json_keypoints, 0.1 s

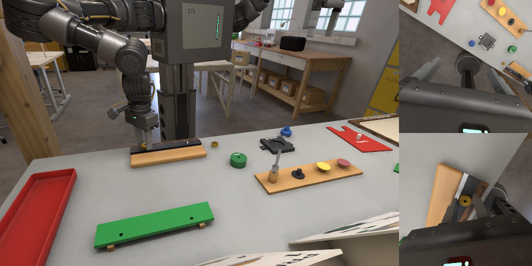R 350 -394 40, 0 0 -100, -95 -30 0, 34. L 546 185 385, 0 0 -100, 0 -100 0, 110. Camera 930 -590 414, -70 52 -49, 58 81 3
{"right": {"points": [349.5, -393.6, 160.3, 375.5, -385.9, 40.3, 323.8, -402.2, 40.3]}, "left": {"points": [545.8, 184.9, 505.0, 545.7, 119.9, 385.0, 545.7, 249.9, 385.0]}}

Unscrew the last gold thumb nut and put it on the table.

{"right": {"points": [349.9, -393.8, 160.1, 376.2, -400.2, 40.1, 323.4, -388.1, 40.1]}, "left": {"points": [545.6, 184.8, 505.1, 545.7, 119.8, 385.1, 545.5, 249.8, 385.1]}}
